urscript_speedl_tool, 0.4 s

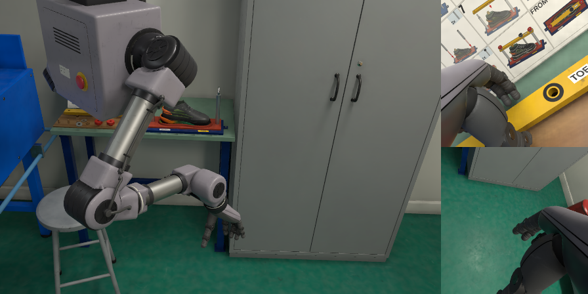R 24 844 883, -14 96 -26, 63 29 72, 96, tips 15 -12 123, 26 105 124, 5 106 125, -16 106 122, -40 102 103. L -551 873 1773, 0 100 0, -1 0 -100, 49, tips 15 -15 124, 23 -79 125, 5 -78 125, -11 -40 66, -27 -37 60. Base. Camera 1691, 2 51 86, 100 -4 0

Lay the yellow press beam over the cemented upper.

speedl(in_tool([0.000, 0.000, 0.000, 0.00, 0.00, 0.00]), a=5) # right
rq_move(0) # right
set_thumb([0.000, 0.000, 0.000]) # right
set_index([0.000, 0.000, 0.000]) # right
set_middle([0.000, 0.000, 0.000]) # right
set_ring([0.000, 0.000, 0.000]) # right
set_little([0.000, 0.000, 0.000]) # right
speedl(in_tool([0.001, 0.001, 0.010, 0.00, 0.00, 0.00]), a=5) # left
rq_move(130) # left
set_thumb([0.000, -0.005, 0.000]) # left
set_index([0.000, 0.003, 0.000]) # left
set_middle([0.000, 0.000, 0.000]) # left
set_ring([0.000, 0.000, 0.000]) # left
set_little([0.000, 0.000, 0.000]) # left
set_base([0.000, 0.000, 0.000])
